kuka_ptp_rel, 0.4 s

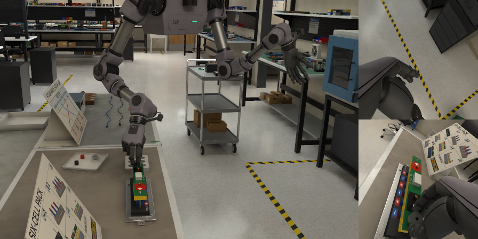R joints -26 19 100 -19 -57 73, 298 -450 105, 0 1 -100, 59 -81 -1, 20, tips 14 29 124, 22 64 126, 5 64 125, -12 43 55, -28 39 51. L joints 17 0 114 -20 -106 141, 526 349 389, 81 -4 -58, 44 -61 66, 96, tips 15 12 123, 26 -105 124, 5 -106 125, -16 -106 122, -40 -102 103. Torso joints 766. Base. Camera 1371 -1272 672, -69 67 -29, 69 72 2

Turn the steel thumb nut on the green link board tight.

R: PTP_REL {A1 14.42, A2 -6.49, A3 -9.33, A4 -3.46, A5 -30.87, A6 33.03}
R: GRIP(5.0)
